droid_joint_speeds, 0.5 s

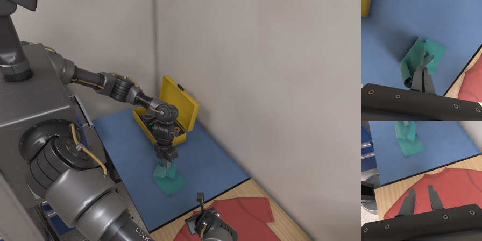R joints 40 61 -77 104 -32 -4 30, 434 -277 156, 24 57 -79, 97 -17 17, 30. L joints 54 7 -81 71 -74 -33 157, 476 33 108, 2 -9 -100, 21 -97 9, 2. Torso joints 930. Base. Camera 88 -672 1072, 41 64 -65, 85 -52 3

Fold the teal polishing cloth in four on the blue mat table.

[0.00, 0.00, 0.00, 0.00, 0.00, 0.00, 0.00, 0.72, 0.05, 0.05, 0.06, -0.05, 0.00, 0.05, -0.02, 1.00, 0.000, 0.000, 0.000, 0.000]
